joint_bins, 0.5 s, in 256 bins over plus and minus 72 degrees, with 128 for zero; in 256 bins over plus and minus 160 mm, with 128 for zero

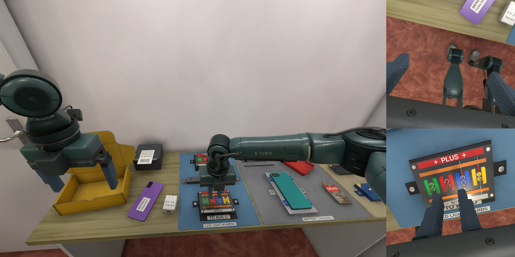R joints 87 30 -103 99 -95 77 -110, 444 -99 65, 0 -1 -100, 0 -100 1, 21. L joints -28 134 39 124 123 -71 54, 352 222 258, 0 0 -100, 0 -100 0, 110. Torso joints 389. Base. Camera 119 -5 538, 85 -5 -52, -6 -100 0

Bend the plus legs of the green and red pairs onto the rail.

127 123 129 121 129 128 126 49 128 128 128 128 128 128 128 255 128 128 128 128
